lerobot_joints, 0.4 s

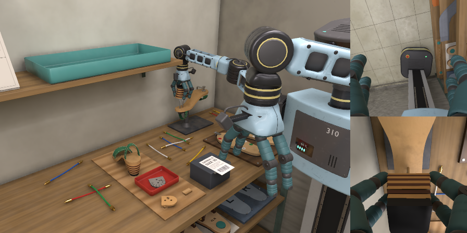R joints 58 113 -58 48 -82 100 18, 128 -773 198, 0 0 -100, -20 98 0, 53, tips 18 -34 131, 19 35 131, -19 33 131, -19 -32 131. L joints 142 10 -128 57 -35 102 -56, 503 109 375, 0 0 -100, 0 -100 0, 112, tips 19 66 131, 19 -66 131, -19 -66 131, -19 66 131. Torso joints 618. Base. Camera 859 436 675, -46 -80 -39, -87 50 0
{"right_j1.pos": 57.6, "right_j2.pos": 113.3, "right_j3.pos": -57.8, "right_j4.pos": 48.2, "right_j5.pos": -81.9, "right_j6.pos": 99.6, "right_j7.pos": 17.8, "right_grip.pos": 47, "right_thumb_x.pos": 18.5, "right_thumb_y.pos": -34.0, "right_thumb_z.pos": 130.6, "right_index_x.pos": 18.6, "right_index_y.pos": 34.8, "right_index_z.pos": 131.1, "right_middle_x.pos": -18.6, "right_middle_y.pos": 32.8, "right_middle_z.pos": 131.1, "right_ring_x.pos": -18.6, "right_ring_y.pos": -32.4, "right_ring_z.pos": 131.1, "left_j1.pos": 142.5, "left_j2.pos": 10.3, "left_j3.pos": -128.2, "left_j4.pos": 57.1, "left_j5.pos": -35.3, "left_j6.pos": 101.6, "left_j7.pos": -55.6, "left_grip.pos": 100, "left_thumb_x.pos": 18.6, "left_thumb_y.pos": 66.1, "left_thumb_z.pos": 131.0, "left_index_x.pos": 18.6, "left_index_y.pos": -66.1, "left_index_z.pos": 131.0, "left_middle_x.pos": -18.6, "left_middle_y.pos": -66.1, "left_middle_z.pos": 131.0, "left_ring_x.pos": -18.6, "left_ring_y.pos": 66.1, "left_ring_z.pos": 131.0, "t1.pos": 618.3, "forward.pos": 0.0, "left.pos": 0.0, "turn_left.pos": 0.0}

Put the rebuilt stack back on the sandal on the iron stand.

{"right_j1.pos": 58.1, "right_j2.pos": 113.2, "right_j3.pos": -59.1, "right_j4.pos": 48.6, "right_j5.pos": -81.7, "right_j6.pos": 98.8, "right_j7.pos": 17.6, "right_grip.pos": 34, "right_thumb_x.pos": 18.4, "right_thumb_y.pos": -24.0, "right_thumb_z.pos": 129.0, "right_index_x.pos": 18.6, "right_index_y.pos": 18.9, "right_index_z.pos": 128.1, "right_middle_x.pos": -18.6, "right_middle_y.pos": 17.9, "right_middle_z.pos": 128.3, "right_ring_x.pos": -18.6, "right_ring_y.pos": -18.2, "right_ring_z.pos": 128.4, "left_j1.pos": 142.4, "left_j2.pos": 10.2, "left_j3.pos": -128.2, "left_j4.pos": 57.1, "left_j5.pos": -35.3, "left_j6.pos": 101.6, "left_j7.pos": -55.7, "left_grip.pos": 100, "left_thumb_x.pos": 18.6, "left_thumb_y.pos": 66.1, "left_thumb_z.pos": 131.0, "left_index_x.pos": 18.6, "left_index_y.pos": -66.1, "left_index_z.pos": 131.0, "left_middle_x.pos": -18.6, "left_middle_y.pos": -66.1, "left_middle_z.pos": 131.0, "left_ring_x.pos": -18.6, "left_ring_y.pos": 66.1, "left_ring_z.pos": 131.0, "t1.pos": 618.4, "forward.pos": 0.1, "left.pos": 0.0, "turn_left.pos": 0.0}
